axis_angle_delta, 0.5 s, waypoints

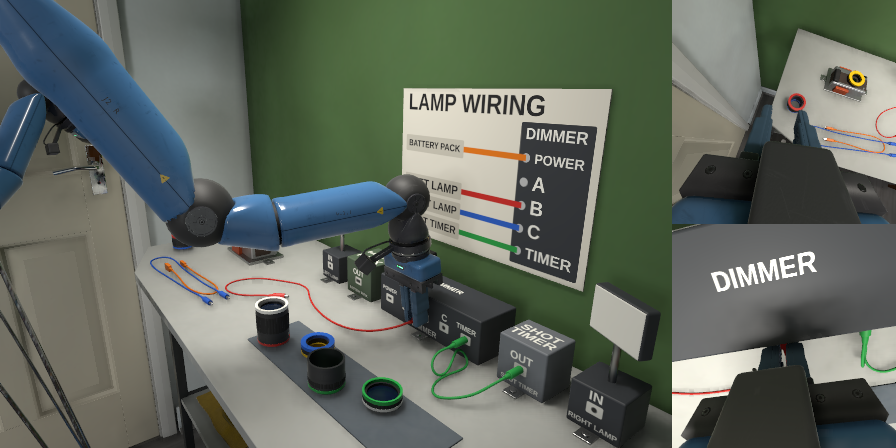R 512 -528 44, 13 -5 -99, -35 -94 0, 11. L 480 318 277, 70 -14 -70, -20 -98 0, 30. Base. Camera -183 -865 448, 77 57 -29, 59 -81 -2

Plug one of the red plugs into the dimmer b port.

right position: -0.2 0.1 -0.1; rotation: -0.12 -0.99 -0.04 0.4; gripper: 0.0
left position: 0.2 -0.1 -0.1; rotation: 0.20 0.96 -0.18 0.2
base: 0.1 0.0 0.0
